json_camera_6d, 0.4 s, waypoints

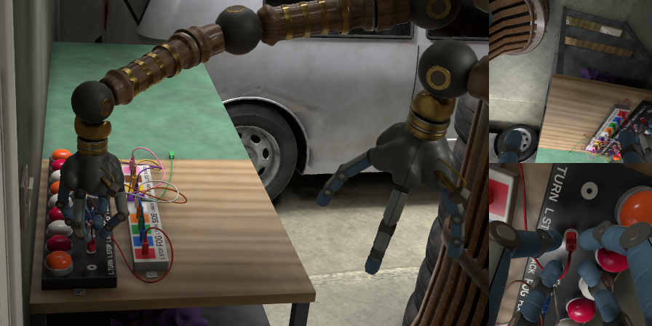R -318 138 1562, -9 90 42, -97 -18 17, 33, tips 0 -26 178, 26 0 178, 0 26 178, -27 0 177. L 231 95 1200, -18 80 57, -36 49 -79, 195, tips 0 110 179, 110 0 179, 0 -110 179, -110 0 179. Base. Camera 885, 10 -90 -42
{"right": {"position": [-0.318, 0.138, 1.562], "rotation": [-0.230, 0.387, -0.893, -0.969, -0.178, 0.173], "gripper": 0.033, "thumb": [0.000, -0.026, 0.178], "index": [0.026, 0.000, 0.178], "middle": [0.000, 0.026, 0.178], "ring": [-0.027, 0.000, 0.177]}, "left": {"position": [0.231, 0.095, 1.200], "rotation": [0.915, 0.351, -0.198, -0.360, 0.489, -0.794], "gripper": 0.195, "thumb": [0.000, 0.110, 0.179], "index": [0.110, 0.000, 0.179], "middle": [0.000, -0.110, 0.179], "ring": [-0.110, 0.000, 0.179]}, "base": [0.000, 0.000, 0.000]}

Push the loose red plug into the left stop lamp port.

{"right": {"position": [-0.318, 0.137, 1.560], "rotation": [-0.230, 0.388, -0.893, -0.969, -0.180, 0.171], "gripper": 0.036, "thumb": [0.000, -0.027, 0.179], "index": [0.028, 0.000, 0.179], "middle": [0.000, 0.028, 0.179], "ring": [-0.028, 0.000, 0.179]}, "left": {"position": [0.231, 0.096, 1.199], "rotation": [0.915, 0.351, -0.198, -0.360, 0.489, -0.795], "gripper": 0.195, "thumb": [0.000, 0.110, 0.179], "index": [0.110, 0.000, 0.179], "middle": [0.000, -0.110, 0.179], "ring": [-0.110, 0.000, 0.179]}, "base": [0.000, 0.000, 0.000]}
